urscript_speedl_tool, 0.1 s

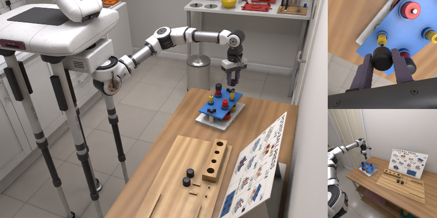R 288 787 1300, 0 100 0, -94 0 -35, 31. Base. Camera 967, -3 58 81, 100 6 0

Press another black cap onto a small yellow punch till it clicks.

speedl(in_tool([0.018, 0.004, 0.079, 0.00, 0.00, 0.00]), a=5)
rq_move(209)
set_base([0.000, 0.000, 0.00])
